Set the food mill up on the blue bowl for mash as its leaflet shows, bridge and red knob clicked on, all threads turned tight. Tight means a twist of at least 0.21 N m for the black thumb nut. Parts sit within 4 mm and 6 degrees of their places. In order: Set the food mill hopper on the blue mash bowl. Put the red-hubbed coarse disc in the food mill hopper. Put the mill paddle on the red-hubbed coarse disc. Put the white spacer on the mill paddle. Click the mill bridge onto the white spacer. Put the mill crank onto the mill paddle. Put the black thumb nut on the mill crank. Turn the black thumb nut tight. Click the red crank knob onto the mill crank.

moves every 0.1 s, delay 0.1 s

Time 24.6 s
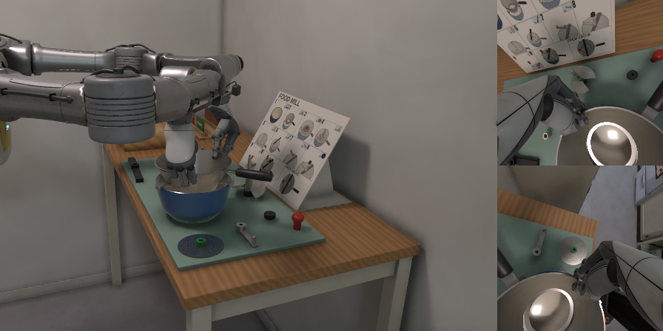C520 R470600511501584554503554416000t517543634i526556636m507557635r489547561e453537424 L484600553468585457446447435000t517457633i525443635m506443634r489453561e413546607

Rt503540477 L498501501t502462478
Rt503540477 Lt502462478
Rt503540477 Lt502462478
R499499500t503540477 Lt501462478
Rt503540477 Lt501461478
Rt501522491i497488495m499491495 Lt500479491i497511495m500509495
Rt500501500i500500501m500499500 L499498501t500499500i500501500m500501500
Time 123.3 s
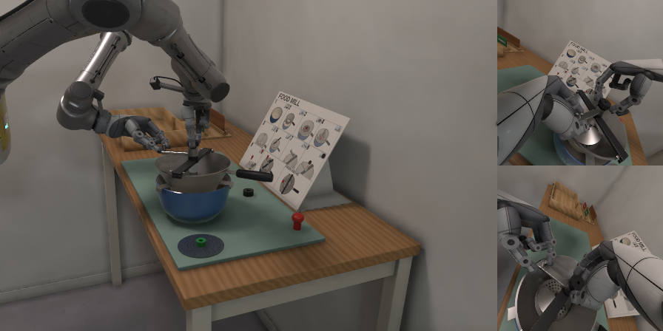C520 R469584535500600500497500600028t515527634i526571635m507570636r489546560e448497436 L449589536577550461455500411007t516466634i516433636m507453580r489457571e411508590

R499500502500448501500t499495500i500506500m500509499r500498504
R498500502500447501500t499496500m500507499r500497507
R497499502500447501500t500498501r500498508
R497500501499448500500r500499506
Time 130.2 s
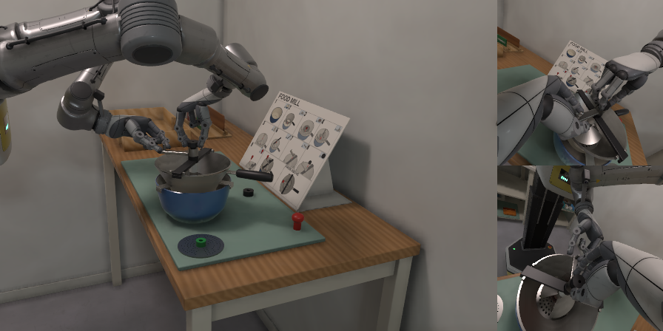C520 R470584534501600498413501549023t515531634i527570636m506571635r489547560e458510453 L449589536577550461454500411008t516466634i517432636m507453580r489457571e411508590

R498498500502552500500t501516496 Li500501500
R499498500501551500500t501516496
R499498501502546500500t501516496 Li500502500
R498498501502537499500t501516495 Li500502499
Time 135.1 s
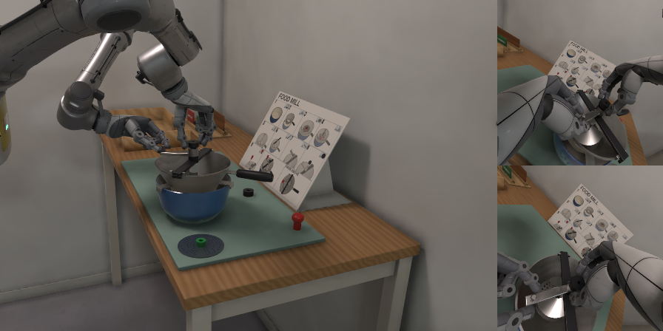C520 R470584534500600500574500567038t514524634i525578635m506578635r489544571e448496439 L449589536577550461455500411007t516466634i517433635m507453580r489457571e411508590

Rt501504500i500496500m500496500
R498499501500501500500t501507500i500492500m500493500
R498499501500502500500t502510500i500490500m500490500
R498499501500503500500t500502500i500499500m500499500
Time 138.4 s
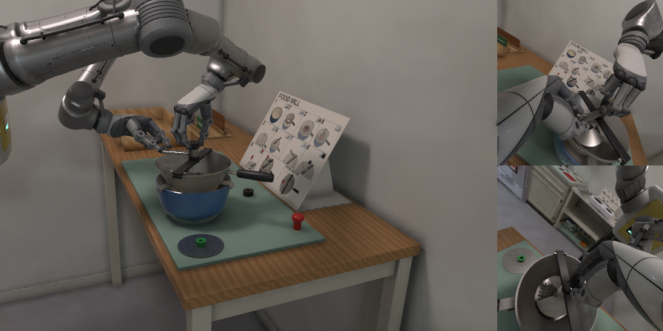C520 R470585535500600501417500445023t515531634i526571635m507569634r489547560e460509478 L449589539577550461454500411007t516466634i517433636m507453580r489457571e411507592

R499501499500509500500t503532487i498481494m500487495 L502500507
R499501499500517500500t503533487
R499501499500528500500t503533487 L498499499
R499502499500539500500t503533487 L496498496
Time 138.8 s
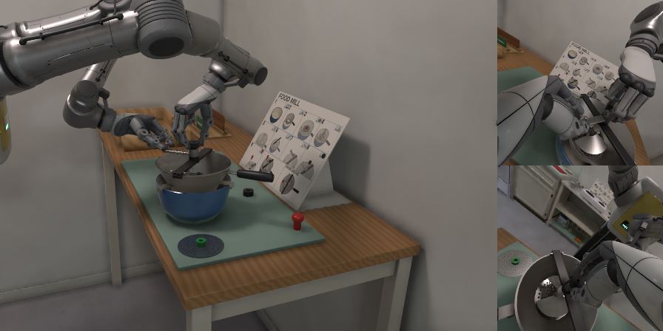C520 R470585535500600500410500457022t515531634i526571635m506568634r489547560e460510476 L450589542577550461454500411007t516466634i517433636m507453580r489457571e410507595

R499502498501545500500t503533487 L496499495
R499501498501547501500t503533487e497500462 L497499496
R499502499501548501500t503533487
R498502499500548500500t503533487 L498499500
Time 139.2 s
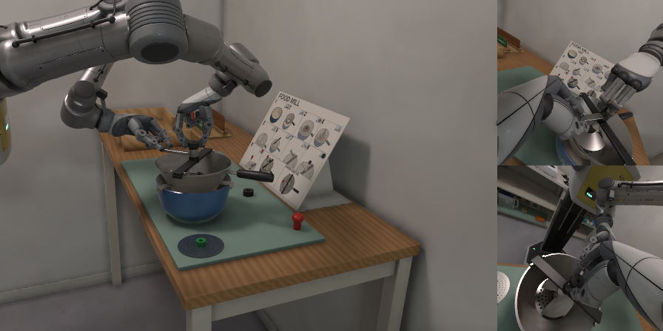C520 R470585535501600500402501519022t515531634i527571635m506568634r489547560e460510461 L449589540577550461455500411008t516466634i517433636m507453580r489457571e411507593

R497501498500547500500t503533487 Li500501500
R497502499501547500500t503533487 L498499501
R497502499502543500500t503533487
R497501499501537500500t503533487e487487478 Li500502499
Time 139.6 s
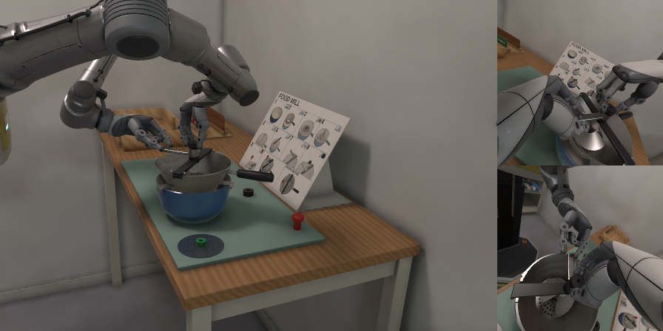C520 R470585535501600499438501579022t515531634i527570635m506568634r489547560e455506444 L449589540577550461455500411008t516466634i516431636m507453580r489457571e411507593

R498501500501530500500t504534487 Li500503499
R498501500501526500500t504534486i496484494 L498500501
R497501500501521500500t504534486 Li500504499
R497501500500515500500t504534486 L498499500i501505499
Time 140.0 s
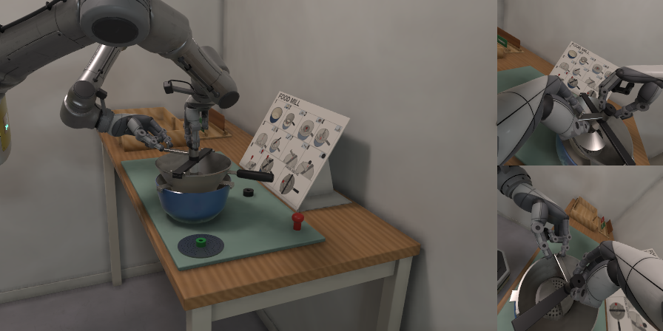C520 R470585534500600500481500598022t515531634i527569635m506569635r489547560e449499437 L449589540577550461455500411009t516466634i516430636m507453580r489457571e411507593

R498501500500510500500t504534487i497484495
Rt504534486 Li501506498
Rt504534486 Li501507498
Rt504534486
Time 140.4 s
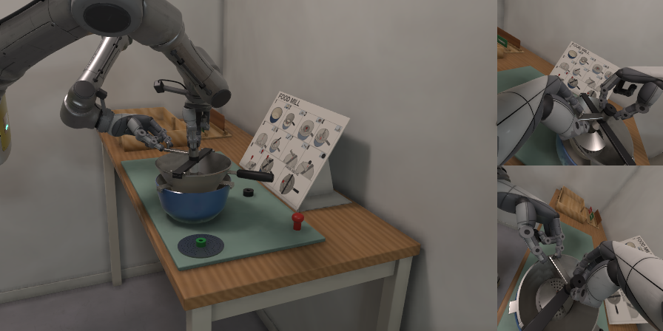C520 R470585534500600500495500600022t515531634i526569635m506569635r489547560e448496436 L449589541577550461455500411009t516466634i516430636m507453580r489457571e411507593

Rt503531488i497486495m500487495 Li500507498
R498501500500493500500t501514496i498494498m500494498 Li500508498
R498501500500483500500t500499500i500501500m499500500 Li501508498
R499501500500485500500m499500500
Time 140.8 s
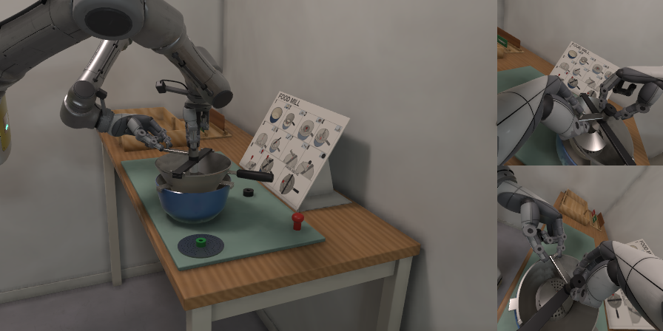C520 R470585534500600501487499599023t515530634i526569635m507570635r489547560e448498436 L449589540577550461455500411007t516466634i517433635m507453580r489457571e411507593

Rm500501500
Rt500500499i500501500
Rt500499500i500502500m500502500 Li499500501
Rt499495500i500506500m500506500r500499502 Li499498501
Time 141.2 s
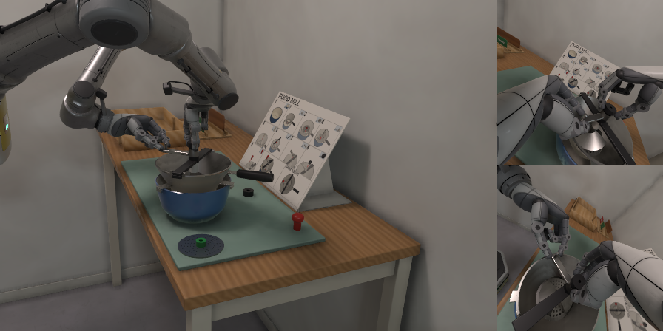C520 R470585534500600501478499597027t515528634i527571635m506571635r489547560e450501436 L449589540577550461455500411005t516466634i517438634m507453580r489457571e411507593

Rt499492500i499508500m501510500r500498505 Li499496501
Rt499495500i499506500m501507500r500499506 Li499496501
R498499501500499500500t500499500i499501500m500501500r500499506 Lt500499500
R498499501499491500500t500499500i500502500m500501500r500499505 L499499501t500503500i500495500
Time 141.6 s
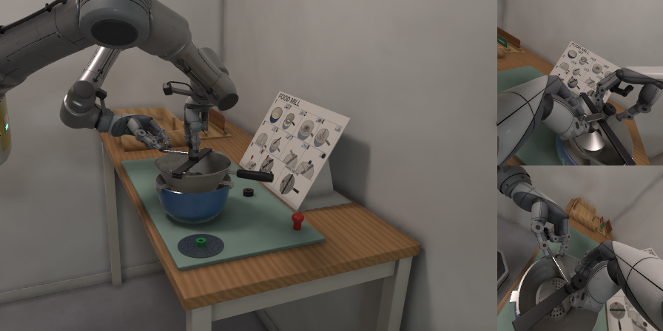C520 R470585534500600501477499597041t514522634i526579635m507580635r489545566e450501436 L449589540577550461455500411007t516466634i517434636m507453580r489457571e411507593

R499499501499479500500t499496500i500505500m500504500r500498504 L500499502t499504500i499495500
R499499501500466500500r500499503 L500501502i500495500
R499500501500455500500 L500504501
R499500501500450500500r500500501 L500506500i500499500
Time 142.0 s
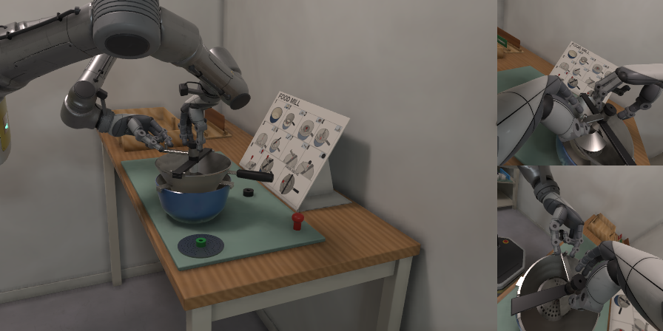C520 R470585534500600500442500581048t513519634i526583635m507583635r489544571e453505440 L449589541577550461455500411013t515470634i516429636m507453580r489457571e411507594

R498499501500448500500 L499507501
R498499501499448500500 L498508501
R498499501498448500500e509506552 L498508500
R498499501499448499500 L499508500
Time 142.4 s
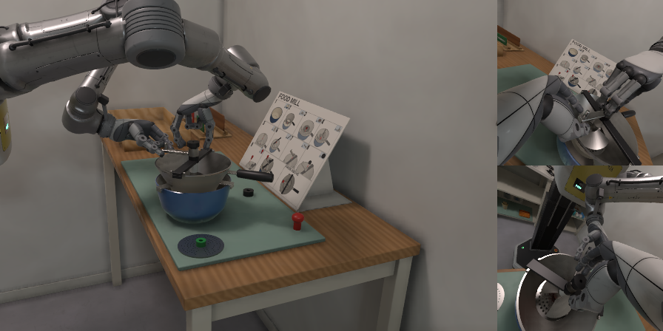C520 R470585534500600501403500526049t513518634i526584635m507584635r489544571e460512457 L450593541577550461455500411013t515470634i516429636m507453580r489457571e412510593

R498499501499448499500 L499506500
R498499501498448499500e499497543 L498504500
R498498501498449499500 L498503500
R498498501498448499500 L498502500
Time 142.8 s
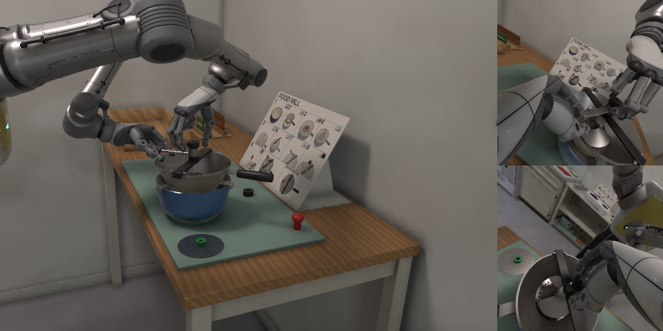C520 R470585534500600502414501450050t513518634i526584635m507584635r489544571e461511475 L450596541577550461455500411013t515470634i516429636m507453580r489457571e413513592

R498499501499448499500e493486524
R498499501499448499500e488474521
R498498500499448498500e487472514 L499499500
R499498500499453498500
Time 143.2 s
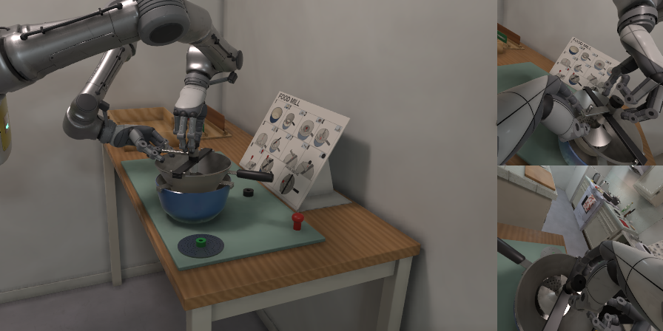C520 R470586534499600501485501401050t513518634i526584635m507584635r489544571e457504484 L450596540577550461455500411013t515470634i516429636m507453580r489457571e413513592

R499498501500462499500
R499493500500476500500
R499487500499490499500
R503482499500493498500
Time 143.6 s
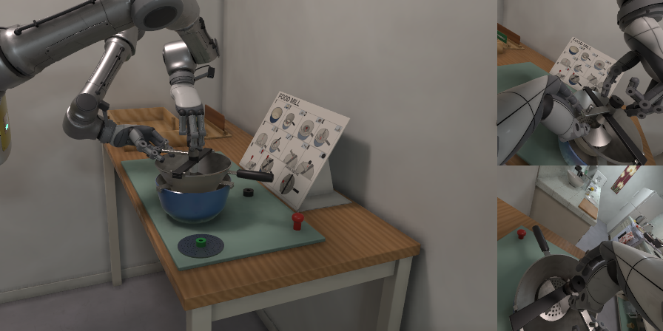C520 R470584534500600500532500405050t513518634i526584635m507584635r489544571e454497483 L450596540577550461455500411013t515470634i516429636m507453580r489457571e413513592

R510479496502489496500
R523481491503487494500e494486481
R535486486502486494500
R544490484502487495500
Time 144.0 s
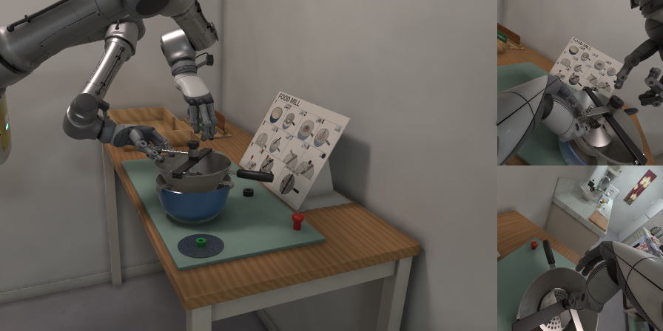C520 R478576532505600503547500412050t513518634i526584635m507584635r489544571e452491477 L450596541577550461455500411013t515470634i516429636m507453580r489457571e413513592

R549494483503489496500
R549497483503489496500e505511473
R548497482503488495500
R548498482504487494500
